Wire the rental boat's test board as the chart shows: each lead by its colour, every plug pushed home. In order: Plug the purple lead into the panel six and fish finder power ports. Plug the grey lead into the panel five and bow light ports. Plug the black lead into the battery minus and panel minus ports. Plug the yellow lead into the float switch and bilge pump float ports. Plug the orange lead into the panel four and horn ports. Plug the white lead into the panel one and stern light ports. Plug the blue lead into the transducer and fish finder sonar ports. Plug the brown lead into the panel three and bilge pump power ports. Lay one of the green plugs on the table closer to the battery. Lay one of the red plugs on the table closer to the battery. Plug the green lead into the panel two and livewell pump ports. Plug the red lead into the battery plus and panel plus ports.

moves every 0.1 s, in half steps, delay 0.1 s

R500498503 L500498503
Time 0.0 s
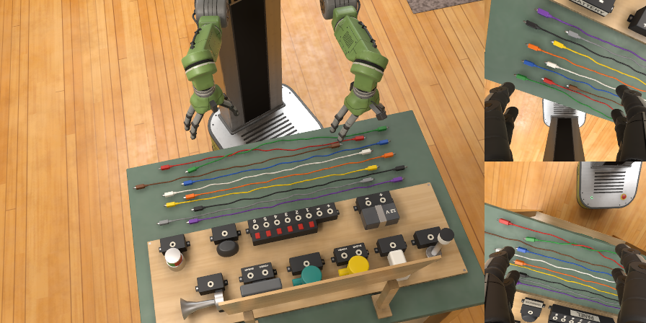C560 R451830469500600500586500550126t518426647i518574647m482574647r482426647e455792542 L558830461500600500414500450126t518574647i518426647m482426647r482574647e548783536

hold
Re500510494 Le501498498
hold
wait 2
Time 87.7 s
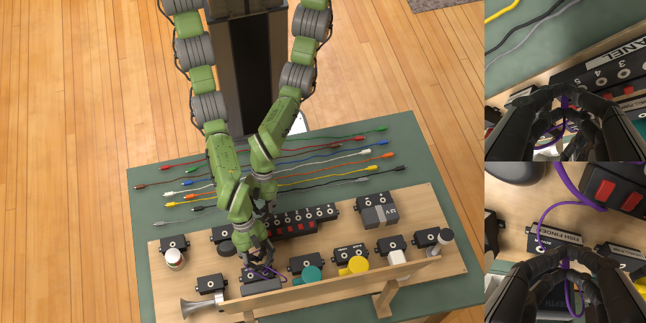C560 R483857367521590463586500550000t518498646i518506647m482508647r482493647e452810464 L483857402487592464594500466000t518503646i518495647m482492646r482507646e516820493

R500514503 L502512501
R502506501 L502504501
R502504501
L502504501
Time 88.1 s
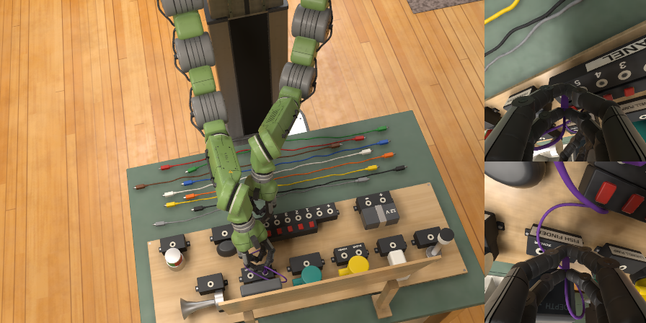C560 R483857367521590463586500550000t518498646i518506647m482508647r482493647e452811464 L483856402487593465594500466000t518503646i518495647m482492646r482507646e517820493

hold
hold
hold
hold
L502504501
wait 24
Rt500531477i500454461m500453462r500546462 Lt500468476i500547459m500544464r500457464
Rt500520486i500467476m500466477r500533477 Lt500480486i500534475m500532478r500469478
Rt500500497i500492493m500491494r500508494 Lt500500497i500508494m500509495r500492495
Rt500488500i500508499m500507499r500492499 Lt500511501i500491499m500494500r500508500
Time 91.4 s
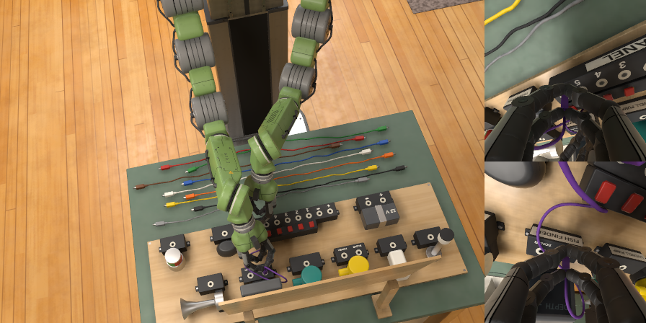C560 R483857367521591464586500550000t518497646i518506647m482508647r482493647e453810464 L483856402487593465594500466000t518503646i518495647m482492646r482507646e516820493

Rt500489501i500510500m500508500r500491500 Lt500510501i500489500m500492501r500509501
Rm500509501r500490501 Lm500491501r500510501
Lm500492501r500505501
Rm500502500r500498500 Lm500497500r500501500
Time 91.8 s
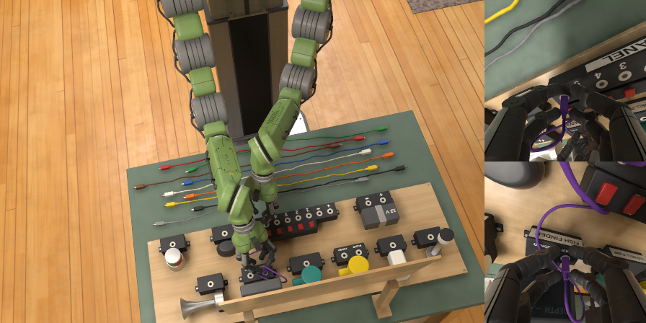C560 R483858367521591464586500550012t518486646i518514646m482514646r482486646e453811464 L483857402487593466594500466012t518514647i518486646m482486646r482515646e516820493

R499492507m500499500r500501500 L500494506m500501500
R495486512 L504486514
R490474518 L507474522
R485456530502498504500 L511456530501502498500
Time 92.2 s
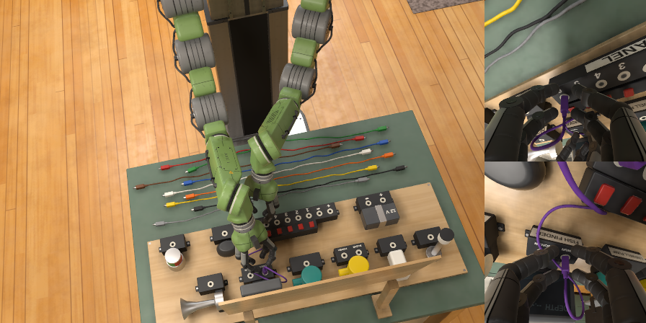C560 R483856368521591464586500550015t518485647i518516647m482516647r482484646e452811465 L483856403488593466594500466015t518515647i518484647m482484647r482516647e517820494

R482440530504490511500 L514440533505508491500
R484434525509478523500 L515434526513522479500
R483434520515466534500 L517436520520532470500
R479434516516462540500 L523436517524536465500
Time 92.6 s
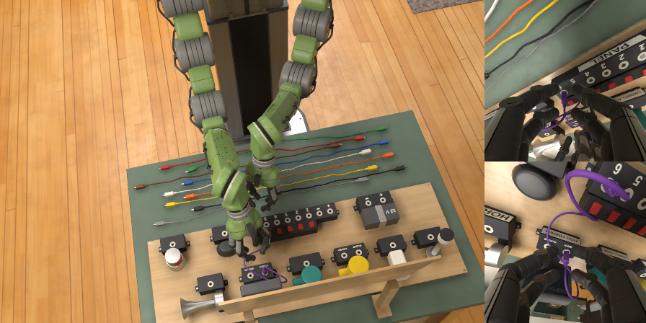C560 R479845373516593468582506557015t518485647i518516647m482515647r482484646e452809465 L486845409492595470591495459015t518515647i518484647m482484647r482516647e516817493

R470438517517460541500 L534438519524538465500
R451444524517460541500 L556442524523538467500
R433450529516462540500 L580452529523536467500
R420466535514468536500 L596466532520532470500
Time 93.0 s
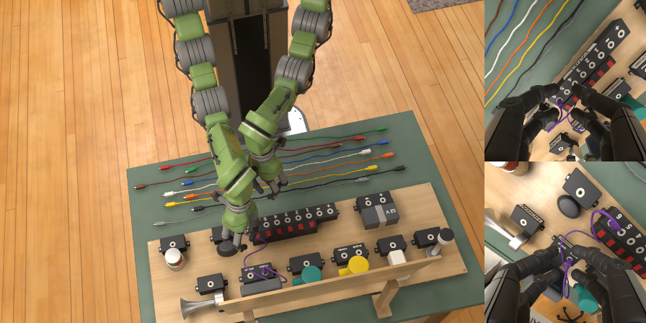C560 R471833377495598481558518579015t518485647i518516647m482515647r482484646e455797460 L494833413509599486573483434015t518515647i518484647m482484647r482516647e514802488

R414478537512472532500 L605480534518528473500
R409492538511472530500 L609492535516526475500
R410500541512474529500 L612502535516524475500
R409510545512474529500 L609512535516524475500
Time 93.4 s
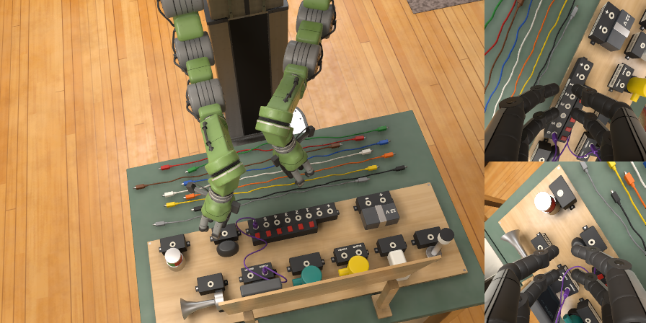C560 R453828384477596485534522591015t518485647i518516647m482515647r482484646e452794465 L516828420526596494553480418015t518515647i518484647m482484647r482516647e520794493

R410520552511472530500 L605522537518526473500
R417536560513470534500 L594536541518530470500
R430552569514468536500 L577552542519532469500
R452570572516466537500 L551572539520534467500
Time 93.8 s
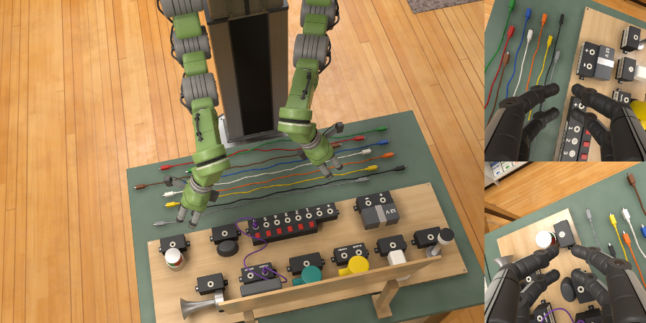C560 R433832395459590486509520598015t518485647i518516647m482515647r482484646e447801476 L538832427543590498532483407015t518515647i518484647m482484647r482516647e526797502

R473584569516464540500 L527584533520534467500
R490588555514466539500 L505586525519532469500
R500580540512470532500 L494578516518528473500
R505560522509478523500 L494560508514522478500
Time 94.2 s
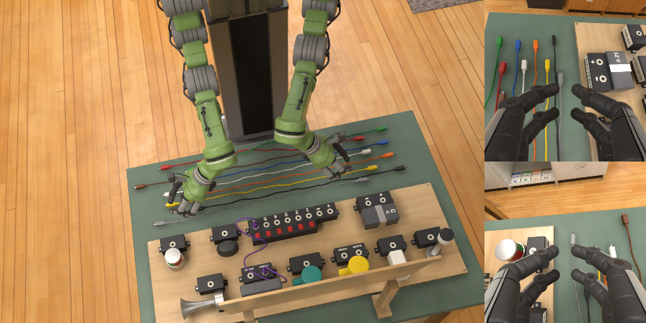C560 R426848408441578482480508598015t518485647i518516647m482515647r482484646e446815493 L545848434562578498506493400015t518515647i518484647m482484647r482516647e526807510

R504540511506484518500 L495542503507516485500
R502518504 L497520503502510494500
R502506504500498503500 Le498462499
L500498503500500500500
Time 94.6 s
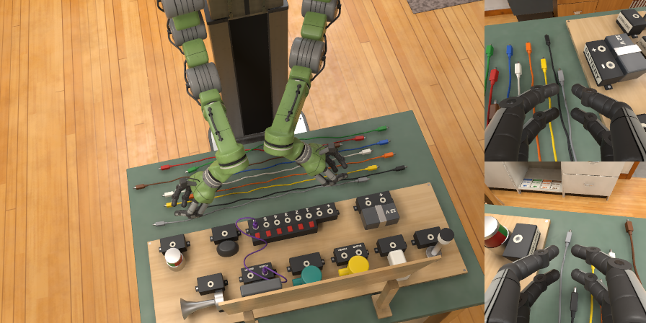C560 R426858411433571477468500595015t518485647i518516647m482515647r482484646e446820499 L544858435571571495493500400015t518515647i518484647m482484647r482516647e525812512

hold
hold
hold
hold
R499498502 L500498500
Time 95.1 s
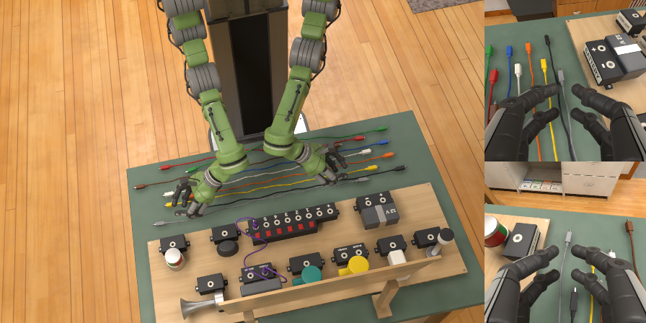C560 R426858411433571477467500595015t518485647i518516647m482515647r482484646e446820499 L544858435571571495493500400015t518515647i518484647m482484647r482516647e525812511

hold
R500498500
hold
hold
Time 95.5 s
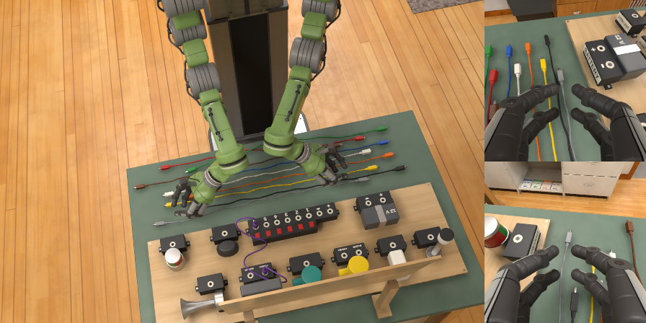C560 R426858411433571477467500595015t518485647i518516647m482515647r482484646e446820499 L544858435571571495493500400015t518515647i518484647m482484647r482516647e524812511

L526508504499494492500
L554518504500490482500
L564526505501486474500
R497500500 L563528504501484472500
